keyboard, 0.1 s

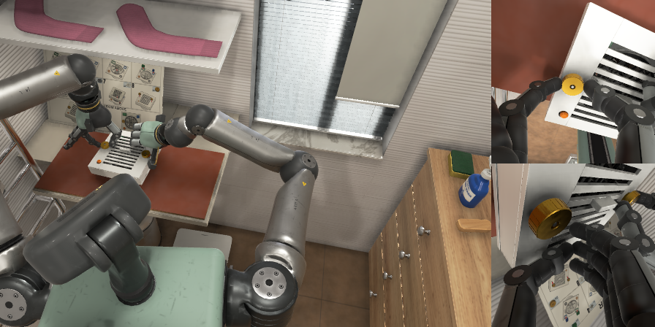R -299 818 764, -63 61 48, -77 -57 -29, 0, tips 0 -8 144, 23 5 147, 0 6 148, -23 1 146. L -402 820 743, 0 100 0, 100 0 4, 22, tips 0 21 145, 23 -99 132, 0 -19 147, -23 -101 130. Base. Camera 944, 2 77 63, 100 -2 0

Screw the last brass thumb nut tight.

L> x15 thumb 0 -4 -2 middle 0 8 -3
